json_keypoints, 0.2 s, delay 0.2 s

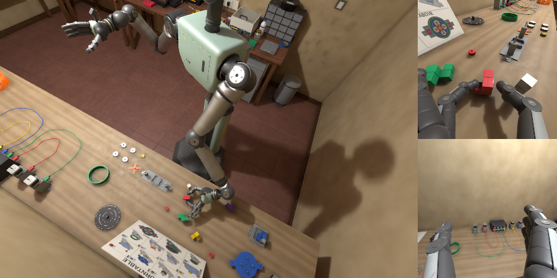R 512 -397 576, 98 19 -7, 20 -97 13, 126, tips 0 -75 145, 23 74 147, 0 74 147, -23 74 147. L 447 402 37, 68 -53 -50, -62 -78 -1, 31, tips 0 26 145, 23 -102 129, 0 -23 146, -23 -102 129. Base. Camera 623 587 1153, -40 -33 -86, -77 63 12
{"right": {"points": [394.8, -420.7, 585.1, 497.4, -326.4, 566.7, 527.0, -468.1, 586.3], "thumb": [0.0, -75.3, 145.1], "index": [23.0, 73.6, 146.7], "middle": [0.0, 73.6, 146.7], "ring": [-23.0, 73.6, 146.7]}, "left": {"points": [364.9, 466.1, 97.2, 431.1, 382.0, 37.2, 462.8, 422.1, 37.8], "thumb": [0.0, 25.5, 144.8], "index": [23.0, -102.2, 129.2], "middle": [0.0, -23.3, 146.4], "ring": [-23.0, -102.2, 129.2]}, "base": [0.0, 0.0, 0.000]}

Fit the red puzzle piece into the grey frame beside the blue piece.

{"right": {"points": [394.5, -420.5, 585.2, 497.0, -326.2, 566.8, 526.7, -467.9, 586.6]}, "left": {"points": [370.6, 459.5, 92.1, 437.8, 376.7, 32.1, 467.7, 414.6, 32.6], "thumb": [0.0, 22.5, 144.8], "index": [23.0, -102.3, 129.1], "middle": [0.0, -20.3, 146.4], "ring": [-23.0, -102.3, 129.1]}}
